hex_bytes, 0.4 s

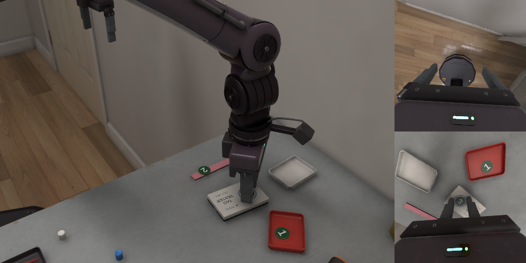R 92 547 556, 5 100 -1, -28 0 -96, 30. L -272 477 1102, 0 100 0, 69 0 -72, 110. Camera 575, 0 60 80, 100 0 0

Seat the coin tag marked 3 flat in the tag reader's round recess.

81C7FE6557FA7F580273C800800800800800800000
